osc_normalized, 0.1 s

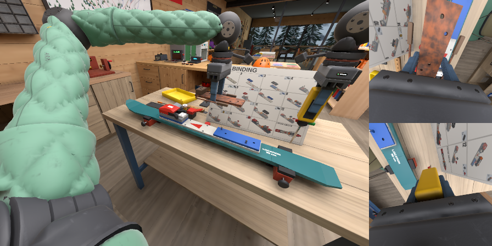R 666 -105 1050, 0 0 -100, 100 0 0, 42. L 603 196 1045, 0 -1 -100, -100 5 0, 55. Base. Camera 136 49 1223, 70 45 -55, 54 -84 0

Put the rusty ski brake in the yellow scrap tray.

[0.000, 0.000, 0.000, 0.000, 0.000, 0.000, 0.42, 0.084, 0.115, 0.052, -0.003, -0.004, -0.017, 0.17, 0.000, 0.000, 0.000]
